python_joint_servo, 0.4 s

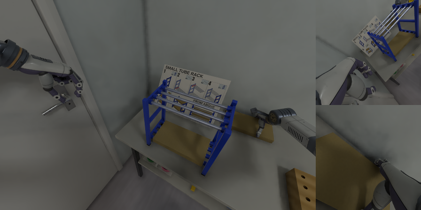R joints 51 57 -59 52 58 -43 30, 627 -599 12, -3 2 -100, 87 -49 -3, 96, tips 15 -37 106, 21 130 107, 4 130 108, -13 131 105, -31 125 83. L joints 123 75 -99 113 111 -71 -6, 469 288 379, 0 0 -100, -71 71 0, 30, tips 15 -24 125, 24 -69 125, 6 -69 125, -10 -40 66, -21 -40 59. Torso joints 663. Base. Camera 133 0 632, 75 0 -66, 0 -100 0
right.servo_j([0.886, 0.991, -1.023, 0.914, 1.011, -0.758, 0.528])
right.gripper.move(0.096)
right.move_thumb(0.015, -0.037, 0.106)
right.move_index(0.021, 0.130, 0.107)
right.move_middle(0.004, 0.130, 0.108)
right.move_ring(-0.013, 0.131, 0.105)
right.move_little(-0.031, 0.125, 0.083)
left.servo_j([2.151, 1.312, -1.725, 1.964, 1.932, -1.247, -0.099])
left.gripper.move(0.030)
left.move_thumb(0.015, -0.024, 0.125)
left.move_index(0.024, -0.069, 0.125)
left.move_middle(0.006, -0.069, 0.125)
left.move_ring(-0.010, -0.040, 0.066)
left.move_little(-0.021, -0.040, 0.059)
torso.move(0.663)
base.move(0.000, 0.000, 0.000)

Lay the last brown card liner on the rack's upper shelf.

right.servo_j([0.843, 1.042, -1.025, 1.016, 0.978, -0.758, 0.610])
right.move_middle(0.004, 0.131, 0.108)
right.move_little(-0.030, 0.125, 0.084)
left.servo_j([2.152, 1.312, -1.724, 1.964, 1.932, -1.247, -0.097])
left.move_index(0.024, -0.069, 0.126)
